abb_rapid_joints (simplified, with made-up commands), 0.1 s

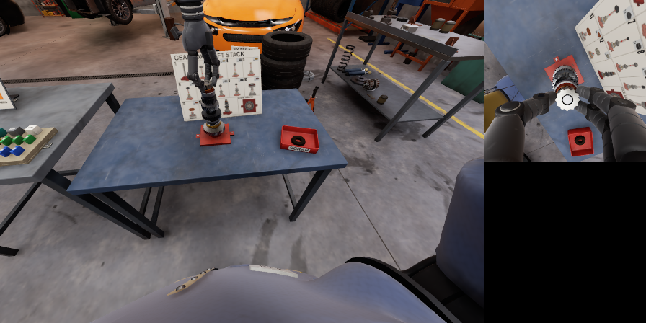R joints 152 -6 -147 100 -19 51 -136, 729 87 254, 2 -1 -100, 89 -46 2, 32, tips 0 -26 176, 15 29 178, -15 28 178. Torso joints 494. Base. Camera 131 -7 525, 63 -4 -77, -6 -100 0
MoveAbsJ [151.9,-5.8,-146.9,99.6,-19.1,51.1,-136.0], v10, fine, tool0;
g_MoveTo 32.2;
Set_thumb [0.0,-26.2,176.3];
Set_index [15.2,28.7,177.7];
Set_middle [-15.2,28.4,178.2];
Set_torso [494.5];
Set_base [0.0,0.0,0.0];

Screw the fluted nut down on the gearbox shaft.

MoveAbsJ [151.3,-5.2,-145.9,99.4,-21.1,51.1,-130.6], v40, fine, tool0;
g_MoveTo 14.9;
Set_thumb [0.0,-3.7,166.7];
Set_index [15.2,9.7,171.7];
Set_middle [-15.2,8.9,171.4];
Set_base [-0.1,0.0,0.0];
